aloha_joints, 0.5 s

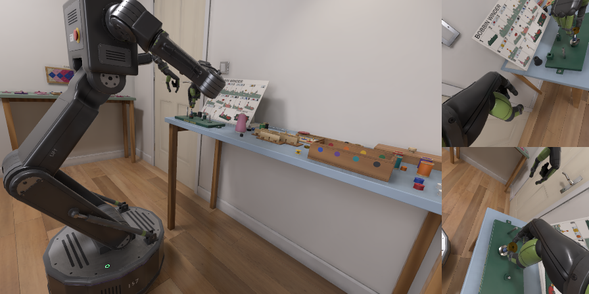R joints 52 29 -57 102 66 -71 -11, 459 -24 893, -1 -1 -100, 36 93 -1, 11, tips 15 28 124, 15 64 125, 7 45 63, -10 42 56, -22 41 51. L joints 55 57 -47 99 78 -67 -8, 524 262 955, 1 0 -100, -77 64 0, 13, tips 15 -27 124, 15 -67 125, 6 -44 74, -10 -41 66, -21 -40 60. Torso joints 422. Base. Camera -280 -934 1005, 72 64 -28, 68 -72 9
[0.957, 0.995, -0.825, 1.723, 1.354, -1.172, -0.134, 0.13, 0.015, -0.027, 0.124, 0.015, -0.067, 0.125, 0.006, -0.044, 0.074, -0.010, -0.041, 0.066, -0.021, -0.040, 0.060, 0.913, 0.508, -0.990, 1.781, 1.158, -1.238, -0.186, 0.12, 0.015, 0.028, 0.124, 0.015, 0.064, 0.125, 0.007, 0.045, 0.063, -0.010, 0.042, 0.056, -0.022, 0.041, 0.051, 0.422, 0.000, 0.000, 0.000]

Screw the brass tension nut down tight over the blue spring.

[0.957, 0.994, -0.825, 1.723, 1.354, -1.172, -0.134, 0.13, 0.015, -0.027, 0.124, 0.015, -0.067, 0.125, 0.006, -0.044, 0.074, -0.010, -0.041, 0.066, -0.021, -0.039, 0.059, 0.904, 0.508, -0.994, 1.773, 1.154, -1.229, -0.194, 0.00, 0.016, 0.039, 0.121, 0.017, 0.054, 0.122, 0.007, 0.045, 0.063, -0.011, 0.042, 0.057, -0.021, 0.041, 0.051, 0.422, 0.000, 0.000, 0.000]
